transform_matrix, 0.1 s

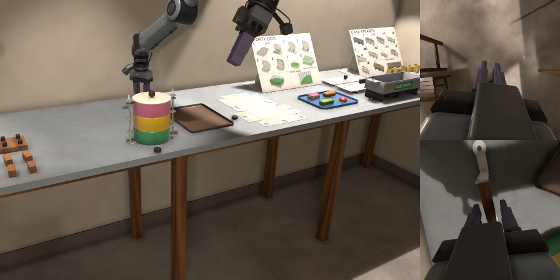R 97 -606 858, 0 0 -100, -30 95 0, 42. L 411 246 1239, 56 0 -83, -47 -83 -32, 14. Base. Camera 1141 924 1469, -64 -66 -41, -73 68 4
right matrix: -0.953 -0.302 0.004 0.097 -0.302 0.953 -0.001 -0.606 -0.003 -0.002 -1.000 0.858; gripper: 0.042
left matrix: 0.682 -0.468 0.563 0.411 -0.564 -0.826 -0.003 0.246 0.466 -0.315 -0.827 1.239; gripper: 0.014
base: 0.000 0.000 0.000

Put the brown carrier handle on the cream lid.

right matrix: -0.953 -0.303 0.005 0.097 -0.303 0.953 -0.002 -0.606 -0.004 -0.003 -1.000 0.858; gripper: 0.002
left matrix: 0.682 -0.468 0.563 0.412 -0.564 -0.826 -0.003 0.246 0.466 -0.315 -0.827 1.239
